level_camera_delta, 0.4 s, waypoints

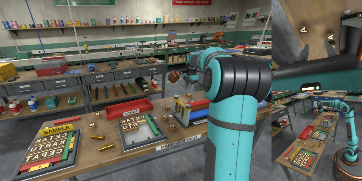R 375 407 827, -1 100 -1, 28 -1 -96, 52. Camera 498, -2 43 90, 100 5 0

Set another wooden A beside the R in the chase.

R532536554501499500500
